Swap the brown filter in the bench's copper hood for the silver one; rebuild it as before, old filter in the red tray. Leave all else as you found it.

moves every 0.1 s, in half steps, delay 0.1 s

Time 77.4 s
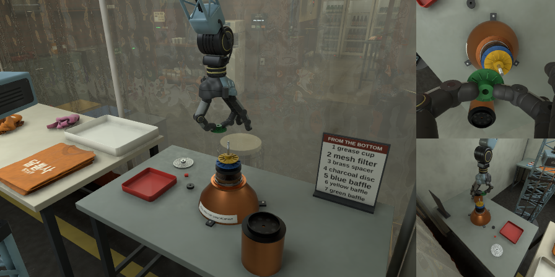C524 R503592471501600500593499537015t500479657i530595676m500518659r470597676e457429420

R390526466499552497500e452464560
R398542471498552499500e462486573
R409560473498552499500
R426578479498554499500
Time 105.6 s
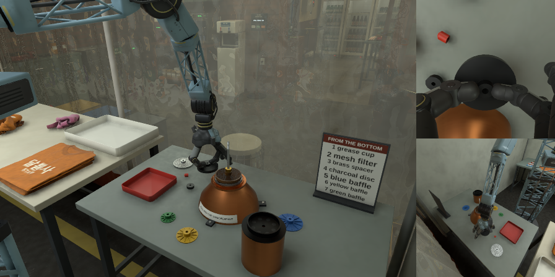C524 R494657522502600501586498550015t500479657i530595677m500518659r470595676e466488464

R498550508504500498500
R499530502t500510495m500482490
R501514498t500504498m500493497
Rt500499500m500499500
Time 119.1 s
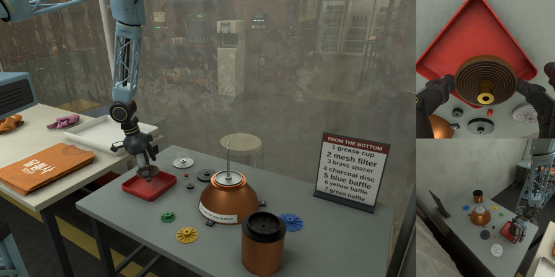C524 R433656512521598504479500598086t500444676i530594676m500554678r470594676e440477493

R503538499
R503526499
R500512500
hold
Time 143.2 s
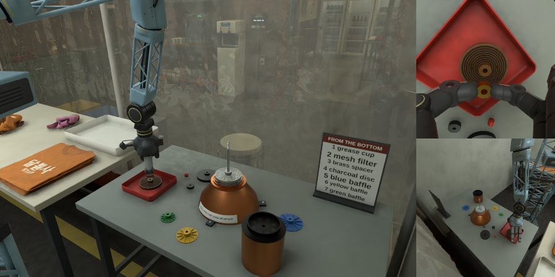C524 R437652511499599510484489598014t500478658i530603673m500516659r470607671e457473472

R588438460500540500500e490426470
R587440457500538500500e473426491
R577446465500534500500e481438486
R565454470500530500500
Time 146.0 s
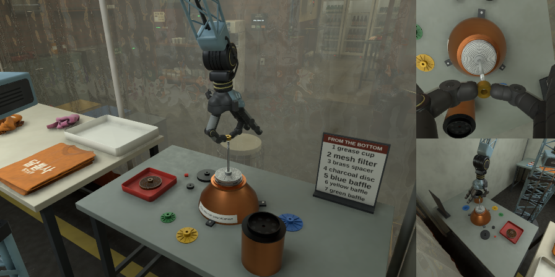C524 R514603474509599505586490551014t500478658i530603673m500516659r470607671e465441416

R500510500
R500510500
R500512500
R500512500
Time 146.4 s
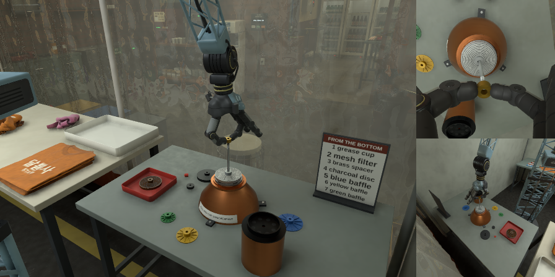C524 R514605474509599505586490551014t500478658i530603673m500516659r470607671e466443417

R500510500
R499510502
R499512502
R499512502
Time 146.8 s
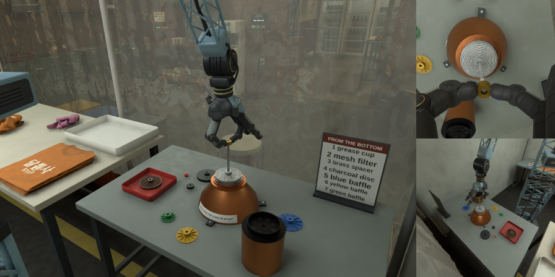C524 R514607474509599505586490551014t500478658i530603673m500516659r470607671e467444418

R498512499
R498510499
R498510499
R500510500
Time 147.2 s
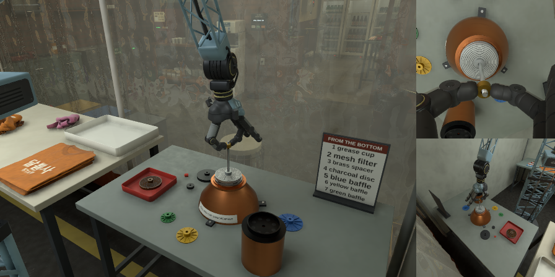C524 R514610474509599505586490551014t500478658i530603673m500516659r470607671e468445419

R500512500
R500510500
R500510500
hold
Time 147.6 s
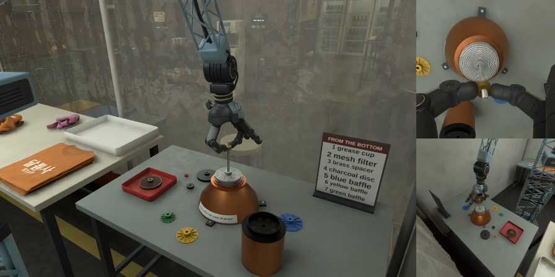C524 R514612474509599505586490551014t500478658i530603673m500516659r470607671e468447420

R498504499
hold
hold
hold
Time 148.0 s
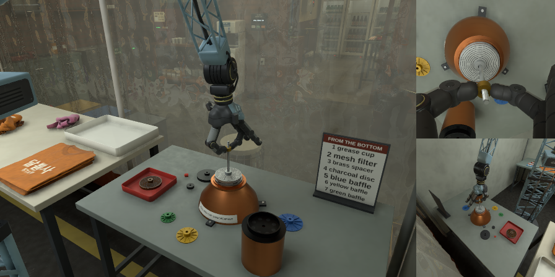C524 R514613474509599505586490551014t500478658i530603673m500516659r470607671e468447421

R500504500497500498500t500509496i500505497m500487494
R500508500492502498500t500508496m500488494
R499514502486500496500t500507496
R499520502481500493500m500489495e487508572
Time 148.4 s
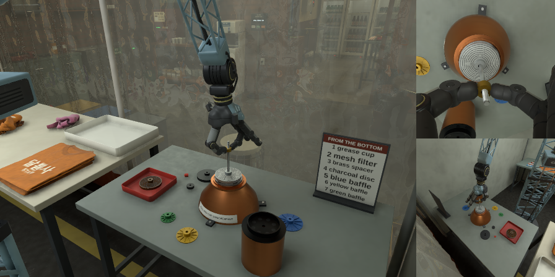C524 R514614474510599503586490551014t500478658i530606672m500516660r470607671e468447424

R499524502477500491500t500506497
R499524502476502490500
R499522502477502491500
R497522501476500493500
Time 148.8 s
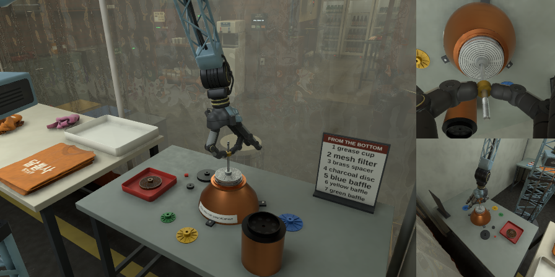C524 R514618474514598489586493551014t500478658i530608670m500516660r470607671e465450439

R498524499476500493500m500490495
R498524499475500492500
R500524500476502490500
R498524499476502490500
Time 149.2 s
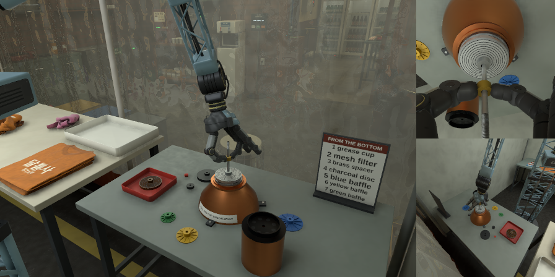C524 R514623474519595474586497552015t500478658i530608670m500516660r470607671e461455454

R498524499479502492500
R497526501483502494500
R498530499489500495500
R498536499e501538522
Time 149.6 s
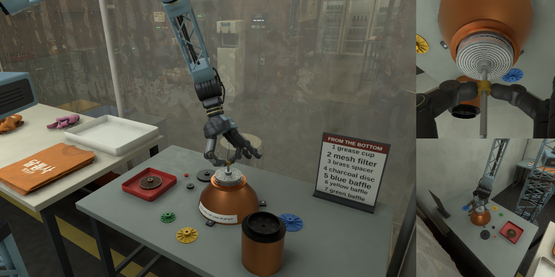C524 R515627474523589461586500551015t500478657i530608670m500516660r470607671e458463466

R498532499497500498500e504528509
R498522499t500504498m500492497e504520505
R498510499500500500500t500501499m500497499e502512504
Rt500499500m500499500
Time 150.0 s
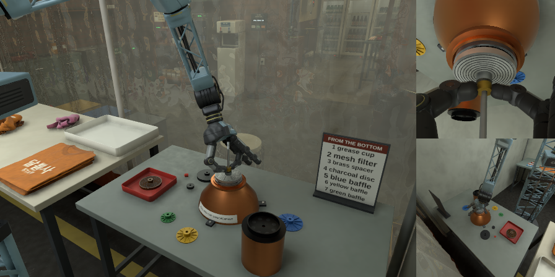C524 R515633473525587458586500550015t500478657i530608670m500516660r470607671e458469469

R498504499m500501500
Rt500498501
Rt500498501m500500499
Rt500496501m500502499
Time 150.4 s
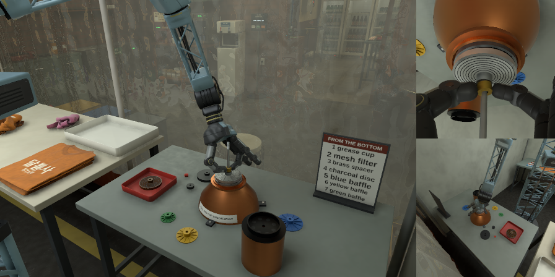C524 R515633473525587458586500551017t500477657i530608670m500518660r470607671e458469469

Rt500492501i500505496m500508499r500506496
Rt500492500i500507495m500510500r500511492
Rt500496500i500513490m500506500r500509493
Rt500499500i500513490m500502501
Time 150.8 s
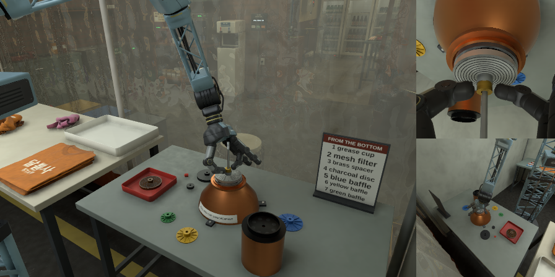C524 R514634473525587458586500551030t500471658i530609670m500524659r470612668e458469469

R500500500t500502500r500507494
Ri500505496r500508493
Ri500504496r500507494
hold
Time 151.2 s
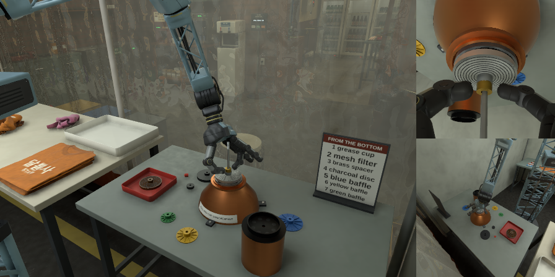C524 R514634473525587458586500551032t500471657i530621660m500526660r470620661e458469469

Ri500504497r500502498
Ri500503497
Ri500504496
R498494503i500502498
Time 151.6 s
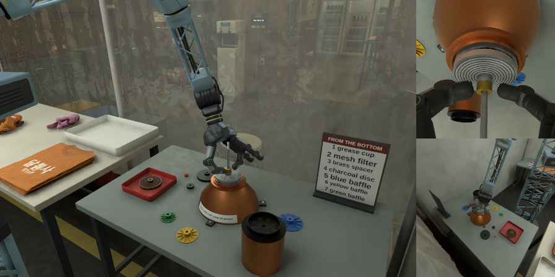C524 R514634473525587458586500551031t500471658i530623659m500526660r470624657e458469469

R496484507i500501499
R490466517
R484444526
R480438537502500501500
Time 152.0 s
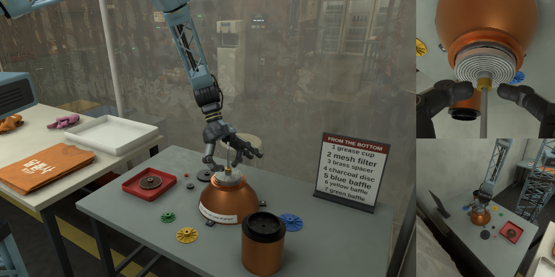C524 R514631475525587458586500551031t500471658i530624657m500526660r470624657e457467469

R478450540503500502500
R475484548509500505500t500503500m500497500e499484490
R477518561515500509500t500504499i500498502m500492497r500498502
R472546572521500512500t500501500i500501500m500499500r500501500
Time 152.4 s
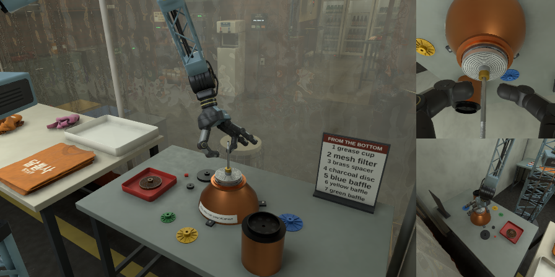C524 R509621483524589461586499551031t500472658i530625657m500526660r470624657e454459469

R470558580524500515500t500502499i500499501m500495498r500499501
R469562586526500516500t500500501i500500499m500502501r500501499
R467562585526500516500e534556479
R470564585528500515500i500504496
